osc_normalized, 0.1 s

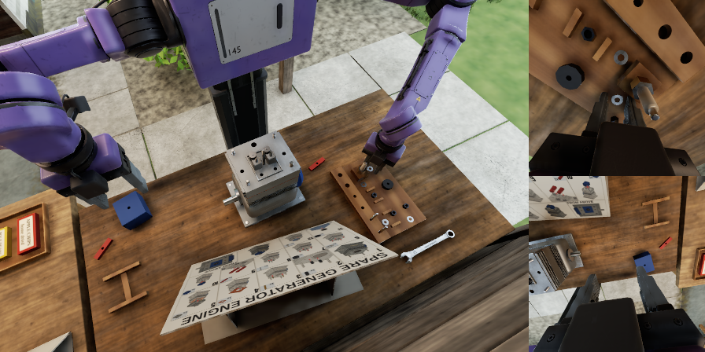R 389 -383 1127, 0 0 -100, -1 -100 0, 60. L 444 234 820, 0 0 -100, -87 -50 0, 28. Base. Camera 673 -217 1539, -43 16 -89, 43 90 -4

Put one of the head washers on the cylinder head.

[0.000, 0.000, 0.000, 0.000, 0.000, 0.000, -0.29, 0.000, 0.000, 0.000, 0.002, 0.003, -0.003, 0.45, 0.000, 0.000, 0.000]
